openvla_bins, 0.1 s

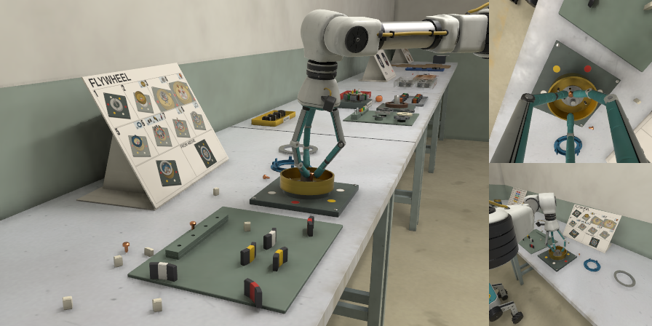R 143 17 1073, -4 93 37, -91 -19 37, 34, tips 0 -11 200, 11 7 200, -40 23 200. Base. Camera 356, 0 -96 -26

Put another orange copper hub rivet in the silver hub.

128 130 129 128 128 128 44 128 128 128 128 128 128 128 128 128 128 128 128
